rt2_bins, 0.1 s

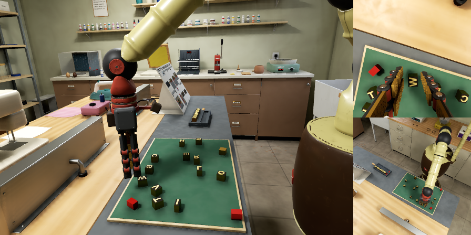R 617 334 75, -1 1 -100, 62 -79 -1, 36. Base. Camera 246 771 400, 43 -84 -32, -89 -45 -4

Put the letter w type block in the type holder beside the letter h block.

0 124 124 125 128 128 128 186 128 128 128
